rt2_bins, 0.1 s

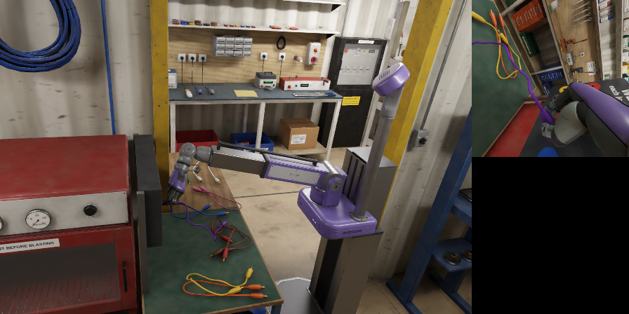R 833 40 291, 53 2 -85, -1 100 2, 15, tips 13 32 122, 24 62 123, 7 62 123, -8 28 64, -17 31 56. Base. Camera 973 1306 1157, -28 -85 -45, -96 28 8

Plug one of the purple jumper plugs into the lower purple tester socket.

0 127 128 127 128 128 128 253 128 128 128 128 128 128 128 128 128 128 128 128 128 128 128 128 128 128
